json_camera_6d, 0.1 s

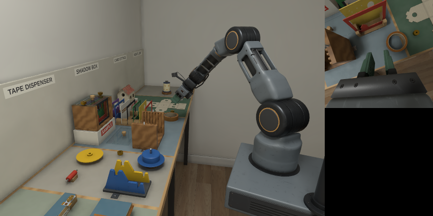R 75 -48 1219, -57 63 54, 42 -34 84, 26. Base. Camera 1361, 0 -94 -33
{"arm": {"position": [0.075, -0.048, 1.219], "rotation": [-0.708, -0.702, 0.073, 0.423, -0.339, 0.841], "gripper": 0.026}, "base": [0.000, 0.000, 0.000]}

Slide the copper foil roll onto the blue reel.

{"arm": {"position": [0.054, -0.021, 1.264], "rotation": [-0.712, -0.682, 0.166, 0.484, -0.305, 0.820], "gripper": 0.026}, "base": [0.000, 0.000, -0.001]}
